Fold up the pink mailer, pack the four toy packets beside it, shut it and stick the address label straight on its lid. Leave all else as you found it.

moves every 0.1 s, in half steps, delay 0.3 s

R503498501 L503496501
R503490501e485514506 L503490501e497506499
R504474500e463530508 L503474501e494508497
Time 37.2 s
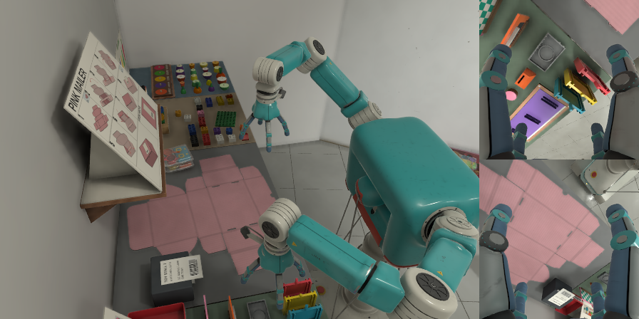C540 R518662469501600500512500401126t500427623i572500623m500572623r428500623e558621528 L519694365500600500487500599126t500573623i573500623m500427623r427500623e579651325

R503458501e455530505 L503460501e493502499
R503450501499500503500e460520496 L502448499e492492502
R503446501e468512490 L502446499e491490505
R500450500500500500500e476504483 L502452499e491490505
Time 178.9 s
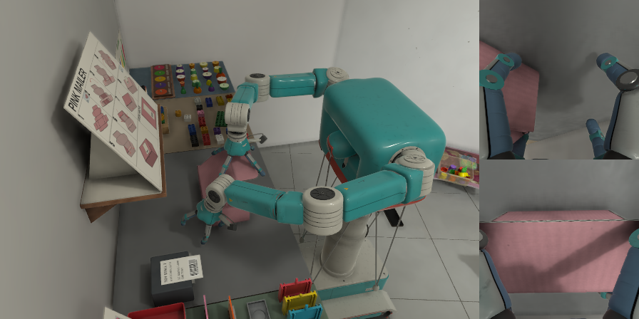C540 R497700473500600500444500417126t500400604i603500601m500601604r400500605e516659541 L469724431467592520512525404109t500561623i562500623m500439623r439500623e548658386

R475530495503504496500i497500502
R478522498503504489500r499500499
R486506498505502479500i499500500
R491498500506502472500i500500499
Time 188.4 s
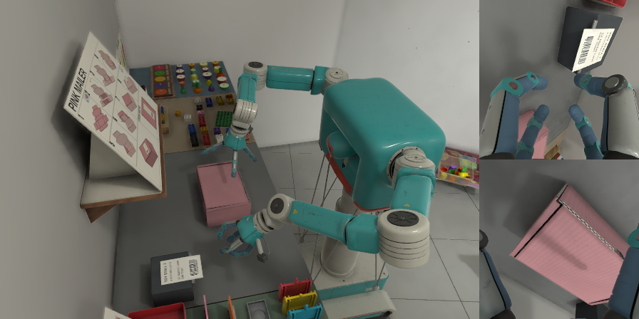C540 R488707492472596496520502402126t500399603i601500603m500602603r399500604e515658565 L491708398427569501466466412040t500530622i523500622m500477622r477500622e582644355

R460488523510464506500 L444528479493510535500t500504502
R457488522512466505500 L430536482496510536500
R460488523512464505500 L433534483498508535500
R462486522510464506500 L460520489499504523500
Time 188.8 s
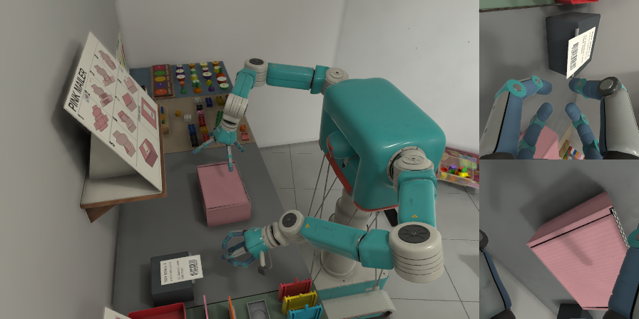C540 R479704497470595495545510411126t500399603i601500603m500602603r399500604e515656568 L489710392416554503464448422034t500525622i522500622m500478622r478500622e587651351

R460486523510464506500
R458486524509464504500 L499492503
R462488522507466505500
R478492514505480504500
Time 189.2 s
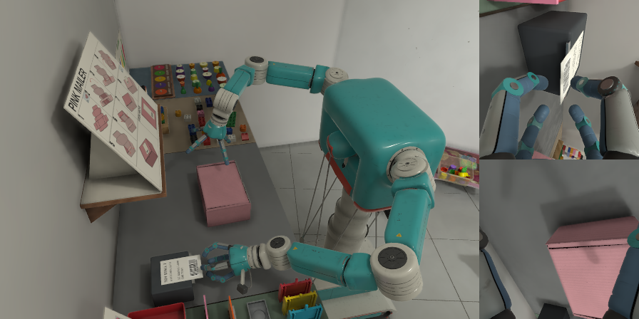C540 R469702502468594494567519428126t500399603i601500603m500602603r399500604e516655571 L476718389406534507472440425040t500527623i526500623m500473623r473500623e583669352

hold
hold
hold
hold
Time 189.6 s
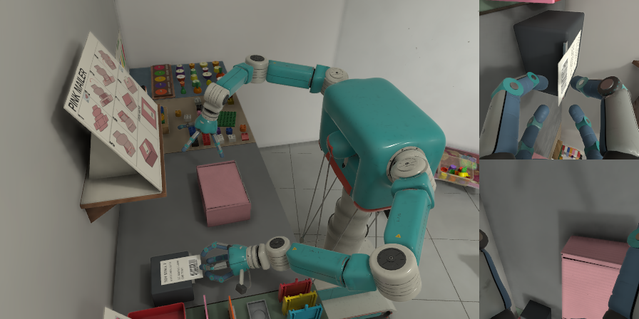C540 R461701506466594492580524446126t500399603i601500603m500602603r399500604e516654573 L476717389406533507473440425040t500527623i526500623m500473623r473500623e583669352

hold
hold
R503496501
L502498499
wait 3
Rt500509506i493500505m500491507r509500507 L478500498t500495500i495500500m500504500r504500500
Rt500513510i489500508m500487510r513500510 L459502494
Ri488500508m500487509r513500509 L469500496t500495500i494500500m500504500r505500500
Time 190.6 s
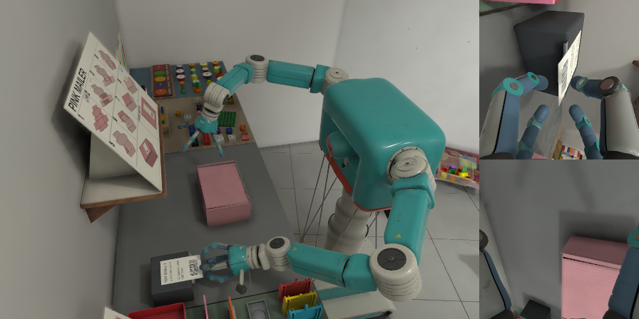C540 R461700506466594492580525446126t500399603i601500603m500602603r399500604e516654573 L476717389406533507473440425040t500527623i526500623m500473623r473500623e583669352

Rt500508506i487500509m500488509r512500508 L490498498t500495500i494500500m500504500r505500500
Ri488500508m500489508r510500507 Lt500495500i494500500m500504500r505500500
Rt500511507i488500508m500487508r512500508 Lt500495500i494500499m500504500r505500500
Rt500512508i488500507m500485507r512500507 Lt500495500i494500499m500504500r505500500
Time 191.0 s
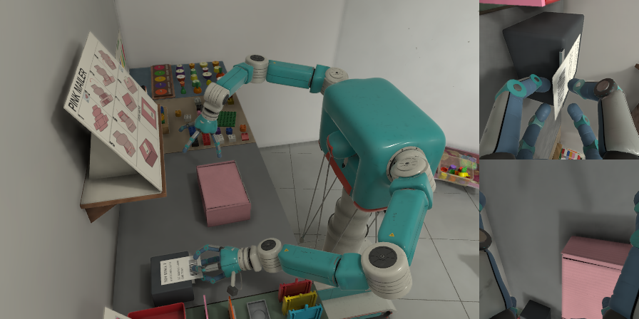C540 R461700506466594492580525446126t500410612i591500611m500591612r410500612e516654573 L470718388406533507473440425032t500522623i522500623m500477623r477500623e579670354

Rt500512507i489500505m500486505r513500505 Lt500495500i495500500m500504500r505500500
Rt500510504i489500503m500489502r513500502 Lt500495500i496500500m500504500r505500500
Rt500508502i490500502m500488501r512500501 Lt500495500i495500500m500505500r505500500
Rt500506500i487500500m500488500r512500500 Lt500495500i495500500m500505500r505500500
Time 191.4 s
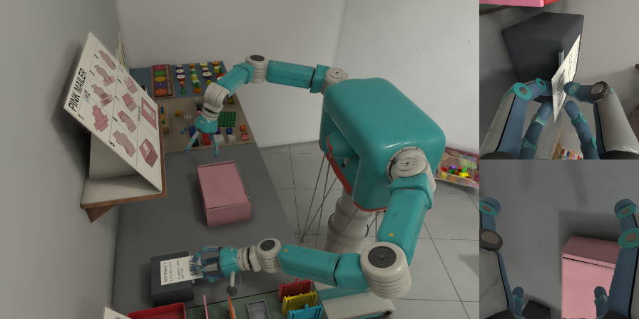C540 R461700506466594492580525446126t500421619i578500620m500576621r423500621e516654573 L470718388406533507473440425022t500516623i515500623m500481623r482500623e579670354

Rt500505500i489500500m500489500r512500500 Lt500495500i495500500m500505500r505500500
Rt500508500i489500500m500489500r511500500 Lt500495500i495500500m500505500r505500500
Rt500510500i489500500m500488500r512500500 Lt500500499i494500500m500505500r506500500
Rt500510500i489500500m500489500r512500500 Lt500501499i497500499m500505500r506500499
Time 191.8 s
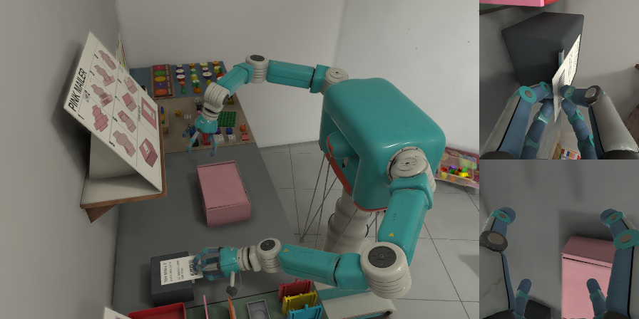C540 R461700506466594492580525446115t500432624i564500624m500561623r438500623e516654573 L470718388406533507473440425011t500510623i510500623m500486623r488500623e579670354

Rt500509500i489500500m500488500r512500500 L499494503t500497499i496500498m500502499r503500499
Rt500509500i489500500m500488500r512500500 L501480502t500486493i482500488m500515490r516500489
Rt500509500i488500500m500495500r505500500 L504464503t500476485i469500475m500528478r529500476
Rt500509500i495500500m500495500r505500500 L515448508499502498500t500475480i465500467m500531472r533500469
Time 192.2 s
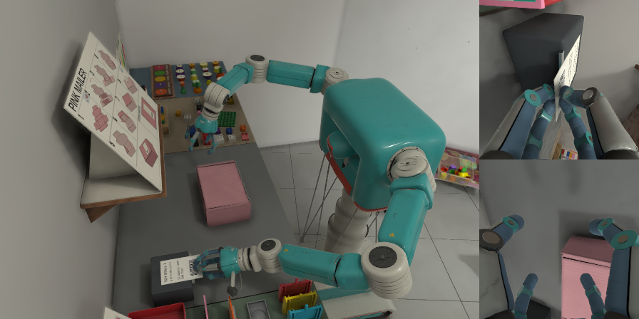C540 R462700506466594492580525446091t500443624i550500623m500547623r453500623e516654573 L470718388406533507473440425006t500509623i508500625m500490624r492500624e579670354

Rt500509500i495500500m500497500r503500500 L526432516500502496500t500478484i469500474m500526479r529500475e511432494
Rt500511500m500497500 L530428532502500490500t500481486i473500478m500522483r526500479
Rt500507499i486500497m500488497r512500497 L528434544503500485500t500482487
Rt500503500i498500500m500499500r501500500 L518462531t500481487i473501479
